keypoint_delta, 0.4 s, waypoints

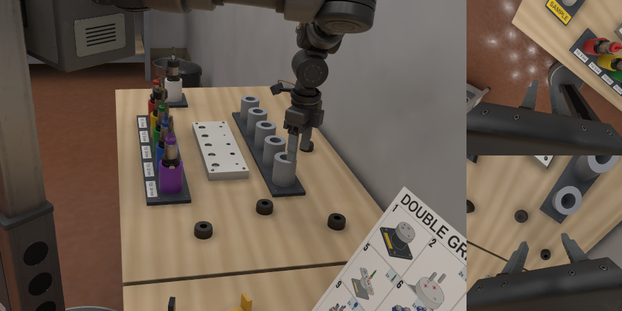R 190 586 1133, -1 100 0, 51 0 86, 66. L -396 476 1634, 0 100 0, 58 0 -81, 25. Base. Camera 738, 3 47 88, 100 -6 0

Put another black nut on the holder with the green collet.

R600602413478500519523500481 L500500501500501499500500499 B500500500
